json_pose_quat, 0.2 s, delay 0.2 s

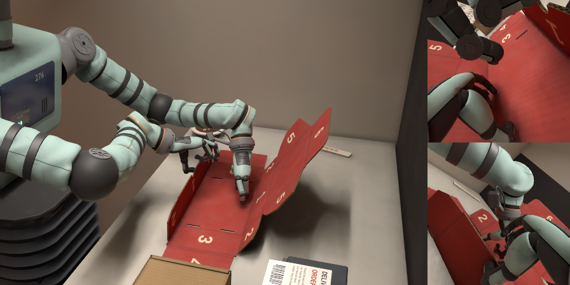R 452 182 876, 38 20 -90, 81 40 43, 32, tips 13 10 94, 13 73 95, 5 37 62. L 546 182 805, 2 -1 -100, -40 92 -2, 36, tips 12 -6 94, 14 -73 95, 5 -36 62. Base. Camera 783 -838 1467, -26 86 -44, 96 29 0
{"right": {"position": [0.452, 0.182, 0.876], "rotation": [0.115, 0.513, 0.829, 0.189], "gripper": 0.032, "thumb": [0.013, 0.010, 0.094], "index": [0.013, 0.073, 0.095], "middle": [0.005, 0.037, 0.062]}, "left": {"position": [0.546, 0.182, 0.805], "rotation": [0.008, -0.205, 0.979, -0.008], "gripper": 0.036, "thumb": [0.012, -0.006, 0.094], "index": [0.014, -0.073, 0.095], "middle": [0.005, -0.036, 0.062]}, "base": [0.000, 0.000, 0.000]}

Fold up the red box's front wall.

{"right": {"position": [0.477, 0.148, 0.861], "rotation": [0.092, 0.550, 0.818, 0.140], "gripper": 0.033, "thumb": [0.012, 0.009, 0.095], "middle": [0.005, 0.036, 0.061]}, "left": {"position": [0.544, 0.182, 0.793], "rotation": [0.003, -0.208, 0.978, -0.014], "thumb": [0.021, -0.006, 0.096], "index": [0.014, -0.072, 0.095], "middle": [0.005, -0.036, 0.063]}}
